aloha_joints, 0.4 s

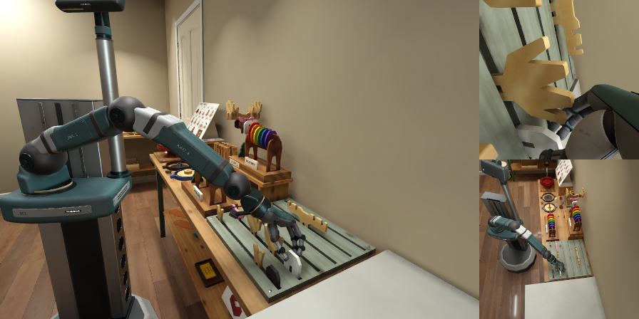R joints -70 59 67 3 -52, 345 723 847, 58 19 -79, -32 95 0, 24, tips 15 27 125, 24 66 126, 7 66 126. Torso joints 574. Base. Camera 851 483 1254, -95 17 -26, 17 99 3
[-1.217, 1.025, 1.178, 0.056, -0.906, 0.25, 0.015, 0.027, 0.125, 0.024, 0.066, 0.126, 0.007, 0.066, 0.126, 0.574, 0.000, 0.000, 0.000]

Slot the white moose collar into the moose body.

[-1.217, 1.025, 1.177, 0.057, -0.906, 0.08, 0.015, 0.035, 0.125, 0.024, 0.056, 0.126, 0.007, 0.057, 0.126, 0.574, 0.000, 0.000, 0.000]
